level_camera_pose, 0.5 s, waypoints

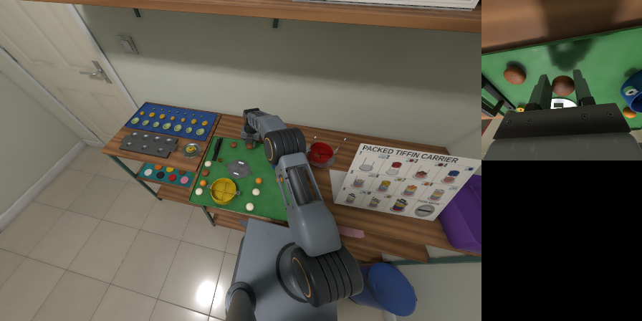R 52 688 595, 0 100 1, 99 0 -16, 39. Base. Head 14 55. Camera 744, 0 82 57, 100 0 0
R513672399500600501599500484039 B500500500 E500500

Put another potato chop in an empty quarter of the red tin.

R545656396500600501585500552036
